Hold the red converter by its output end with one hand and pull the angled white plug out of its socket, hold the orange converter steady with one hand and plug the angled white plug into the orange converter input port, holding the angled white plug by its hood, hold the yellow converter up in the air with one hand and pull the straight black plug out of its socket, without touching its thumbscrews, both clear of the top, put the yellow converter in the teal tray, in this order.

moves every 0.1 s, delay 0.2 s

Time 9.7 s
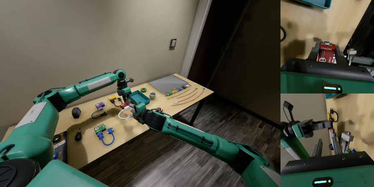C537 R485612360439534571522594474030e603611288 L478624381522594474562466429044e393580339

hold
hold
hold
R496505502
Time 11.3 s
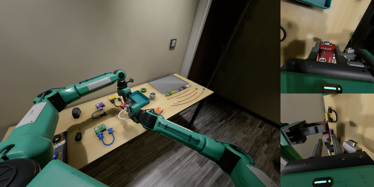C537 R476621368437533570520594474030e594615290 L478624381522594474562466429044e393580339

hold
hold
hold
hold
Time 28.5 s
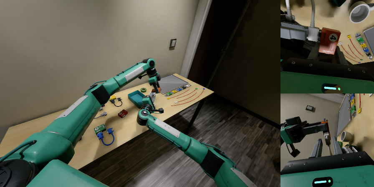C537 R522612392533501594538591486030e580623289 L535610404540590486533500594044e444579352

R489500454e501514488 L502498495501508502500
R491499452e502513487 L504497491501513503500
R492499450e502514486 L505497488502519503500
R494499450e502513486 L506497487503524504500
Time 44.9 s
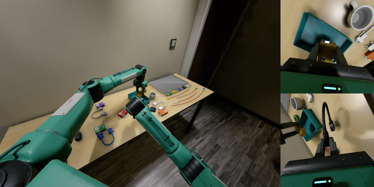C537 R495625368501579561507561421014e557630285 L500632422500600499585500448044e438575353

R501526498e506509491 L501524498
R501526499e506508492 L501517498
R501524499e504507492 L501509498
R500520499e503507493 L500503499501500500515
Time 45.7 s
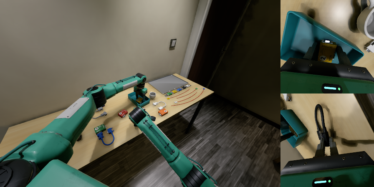C537 R495644366498582557504557418014e559637278 L500647422500600499585500447059e440582352

R500499499
hold
hold
hold
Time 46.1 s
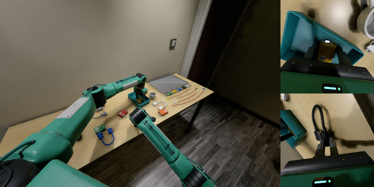C537 R495646367497582557504558418014e559638277 L500647422500600499585500447059e440582352

R500498498 L501495498e505496502
R500497498500500500511 L500489498e503492502
R501496497 L500480499
R501496497500500500510 L500473498
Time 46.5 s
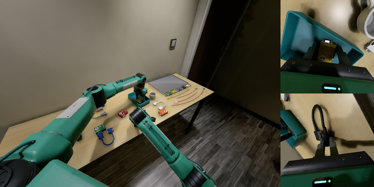C537 R495645366497582557504558418014e559638277 L500647422500600499585500447059e440582352

R501496496 L501465498
R500495497500500500510 L500460499
R500495497 L500459499
R501494496 L500461499
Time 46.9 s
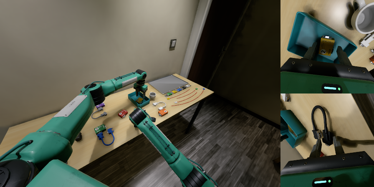C537 R495645366498582557504557418035e559638277 L500637422500600499585500447059e438578353

R501488494 L501467498
R501479491 L501474498
R501467486e499494509 L501484498
R501458483e498492512 L500491499e506493501
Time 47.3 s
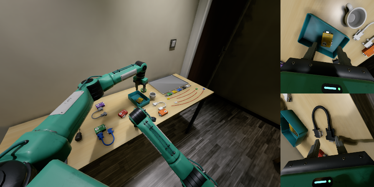C537 R495642364498582557504557418045e559638277 L500622422500600500585500447059e437571353

R501457482e496490512 L501496499
R501461484e495489511
R501471487e499489510
R501482492e503491509
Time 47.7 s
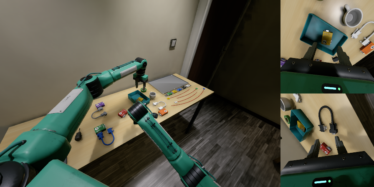C537 R495627358497582557504558418045e558634281 L500617422500600499585500447059e438567354

R501492496e503494506
hold
L500499498
hold
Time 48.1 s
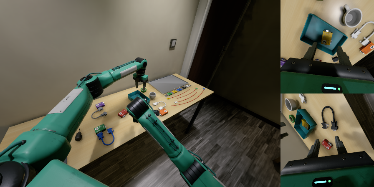C537 R495619355498582557504557418045e558631285 L500617422500600499585500447059e438567354

hold
R501499499
hold
hold
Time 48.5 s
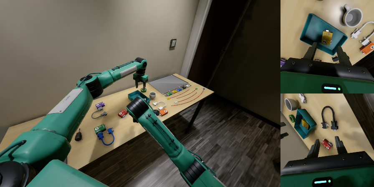C537 R495619355498582557504557418045e558631285 L500617422500600499585500447059e438568354

hold
hold
hold
hold
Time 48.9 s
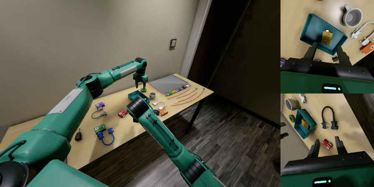C537 R495619355498582557504557418045e558631285 L500617422500600499585500447059e438568354

hold
hold
hold
hold
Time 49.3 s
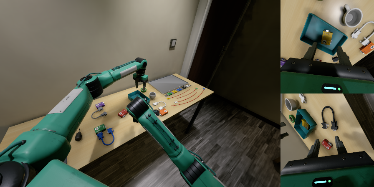C537 R495619355498582557504557418045e558631285 L500617422500600499585500447059e438568354

hold
hold
hold
hold
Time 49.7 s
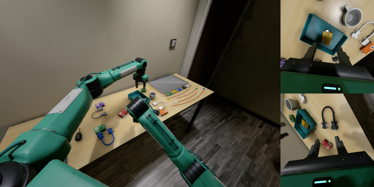C537 R495619355498582557504557418045e558631285 L500617422500600499585500447059e438568354

done
